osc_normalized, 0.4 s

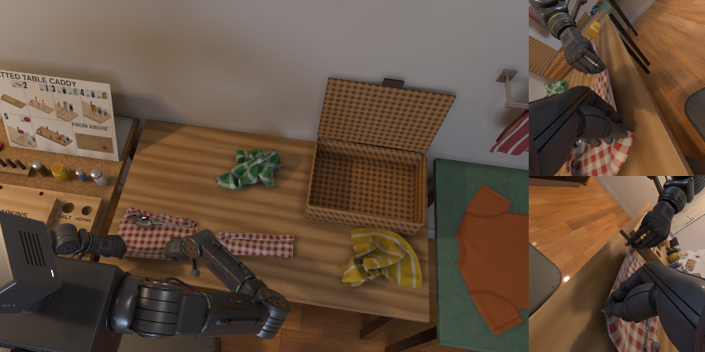R 306 -108 46, 6 0 -100, -1 100 0, 0, tips 12 34 105, 18 42 105, 4 41 106, -11 38 102, -23 40 92. L 284 81 46, 6 0 -100, -22 98 -2, 0, tips 12 -35 106, 19 -43 106, 2 -40 106, -10 -38 102, -23 -40 91. Base. Camera -51 -435 1420, 45 6 -89, 15 -99 1

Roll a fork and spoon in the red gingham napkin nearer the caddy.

[0.047, 0.010, 0.105, -0.002, -0.118, 0.000, 1.00, 0.000, 0.000, 0.000, 0.000, 0.000, 0.000, 0.000, 0.000, 0.000, 0.000, 0.000, 0.000, 0.000, 0.000, 0.000, 0.045, 0.010, 0.106, 0.000, -0.121, -0.045, 1.00, 0.000, 0.000, 0.000, 0.000, 0.000, 0.000, 0.000, 0.000, 0.000, 0.000, 0.000, 0.000, 0.000, 0.000, 0.000, 0.000, 0.000, 0.000]
